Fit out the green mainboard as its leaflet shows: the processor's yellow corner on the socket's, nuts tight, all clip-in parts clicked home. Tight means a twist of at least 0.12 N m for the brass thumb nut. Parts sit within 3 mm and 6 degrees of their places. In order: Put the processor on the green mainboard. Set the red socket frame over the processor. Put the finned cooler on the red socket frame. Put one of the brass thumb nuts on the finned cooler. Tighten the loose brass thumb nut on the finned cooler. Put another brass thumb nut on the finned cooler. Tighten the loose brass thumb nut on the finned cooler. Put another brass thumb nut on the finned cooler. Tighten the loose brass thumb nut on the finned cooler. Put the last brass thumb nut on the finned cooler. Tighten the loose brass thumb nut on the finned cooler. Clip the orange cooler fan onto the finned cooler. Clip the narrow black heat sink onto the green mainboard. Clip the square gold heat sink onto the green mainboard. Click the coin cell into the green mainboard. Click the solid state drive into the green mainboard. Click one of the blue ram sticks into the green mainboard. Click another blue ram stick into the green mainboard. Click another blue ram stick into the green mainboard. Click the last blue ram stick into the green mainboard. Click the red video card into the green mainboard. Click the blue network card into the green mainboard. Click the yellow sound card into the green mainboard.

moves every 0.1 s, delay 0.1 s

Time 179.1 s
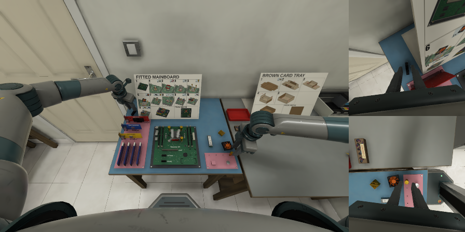C552 R582664320500600500482500402031e655571286 L428670399507598520594500466029e378572321 E500552

hold
hold
R499499499
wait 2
R500507499
R500514499
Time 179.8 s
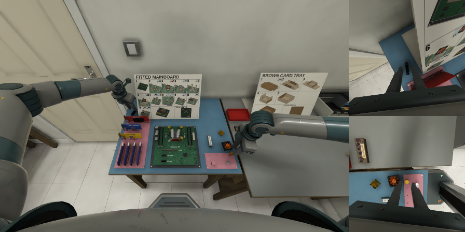C552 R581664320500600500482500402031e655572286 L428670399507598520594500466029e378572321 E500552

R500519499499500500500
R500519499
R500517499
R500515499e497503505
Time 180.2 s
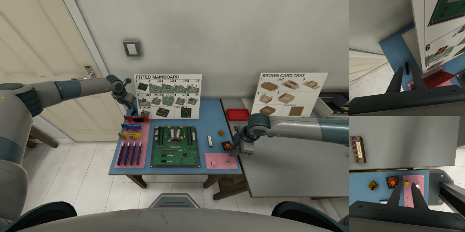C552 R582670320500600500482500402031e654574286 L428670399507598520594500466029e378572321 E500552

R500510499e498503503
Re498501503
hold
hold
